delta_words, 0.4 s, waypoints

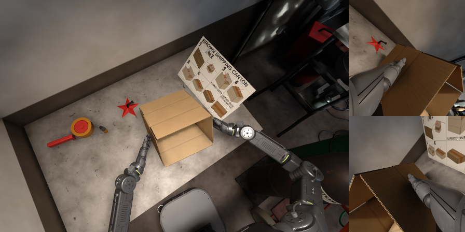R 214 841 255, -94 4 -34, -29 39 87, 24, tips 46 87 62, 23 119 83, 4 129 85, -15 121 82, -33 103 72. L -3 841 152, 93 -1 37, 34 -39 -86, 25, tips 47 -87 63, 23 -120 81, 3 -129 85, -15 -121 82, -33 -103 71. Base. Camera 1821, 8 94 34, 100 -8 0

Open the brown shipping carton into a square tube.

R left 5 up 1 near 4 ccw 2 tipleft 1 close 14i500503494m500488511r500500500 L right 5 up 1 cw 2 tipright 1 close 15t500500500i500500500m503515513r500500500 B501498493
